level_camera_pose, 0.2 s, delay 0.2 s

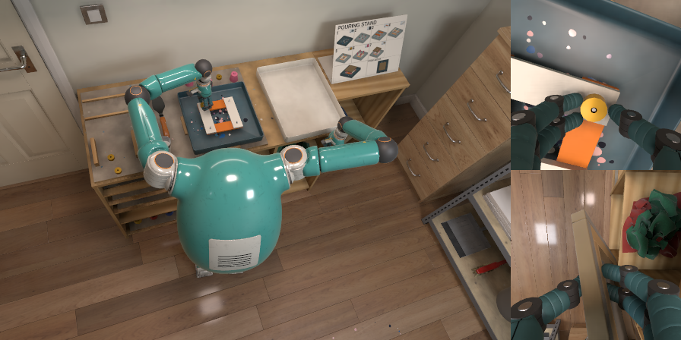R 552 1490 894, 0 100 1, -38 -1 92, 9, tips 0 -13 144, 12 13 146, -12 12 145. L -67 1402 1058, 0 100 0, -56 0 83, 26, tips 0 22 146, 12 -22 146, -12 -21 146. Base. Camera 1476, 11 88 46, 99 -13 0
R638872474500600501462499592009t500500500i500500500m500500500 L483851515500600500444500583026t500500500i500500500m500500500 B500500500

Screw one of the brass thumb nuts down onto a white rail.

R638872474500600501462499592000t500519491i500483493m500486494 L483851515500600500452500588006t500494499i500504499m500506499
